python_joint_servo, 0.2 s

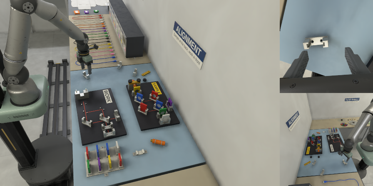R joints 6 17 32 127 -14 39 8, 394 150 82, 0 0 -100, 48 -88 0, 70. Torso joints 496. Base. Camera 400 -961 869, 24 70 -67, 96 -27 7
arm.servo_j([0.099, 0.291, 0.560, 2.220, -0.250, 0.688, 0.132])
arm.gripper.move(0.070)
torso.move(0.496)
base.move(0.000, 0.000, 0.000)

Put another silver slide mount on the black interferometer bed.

arm.servo_j([0.038, 0.326, 0.557, 2.217, -0.272, 0.668, 0.199])
